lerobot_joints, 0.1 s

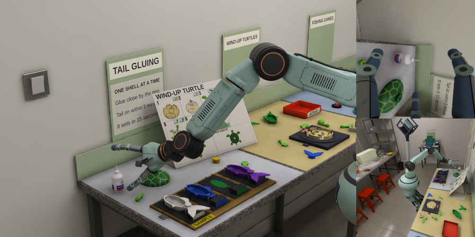R joints -32 54 81 59 -38 -3, 699 303 119, 89 -4 -45, 34 -60 73, 142, tips 0 -82 147, 70 41 147, -70 40 147. Torso joints 285. Base. Camera -163 1538 823, 45 -82 -34, -88 -47 -3
{"j1.pos": -31.8, "j2.pos": 54.3, "j3.pos": 81.3, "j4.pos": 58.6, "j5.pos": -38.4, "j6.pos": -3.5, "grip.pos": 100, "thumb_x.pos": 0.0, "thumb_y.pos": -81.9, "thumb_z.pos": 147.1, "index_x.pos": 70.3, "index_y.pos": 40.9, "index_z.pos": 147.1, "middle_x.pos": -70.4, "middle_y.pos": 40.5, "middle_z.pos": 147.2, "t1.pos": 284.9, "forward.pos": 0.0, "left.pos": 0.0, "turn_left.pos": 0.0}

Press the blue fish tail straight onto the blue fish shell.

{"j1.pos": -31.8, "j2.pos": 54.3, "j3.pos": 81.3, "j4.pos": 58.6, "j5.pos": -38.4, "j6.pos": -3.5, "grip.pos": 100, "thumb_x.pos": 0.0, "thumb_y.pos": -78.9, "thumb_z.pos": 146.1, "index_x.pos": 68.3, "index_y.pos": 38.9, "index_z.pos": 146.1, "middle_x.pos": -68.4, "middle_y.pos": 39.5, "middle_z.pos": 146.2, "t1.pos": 284.9, "forward.pos": 0.0, "left.pos": 0.0, "turn_left.pos": 0.0}
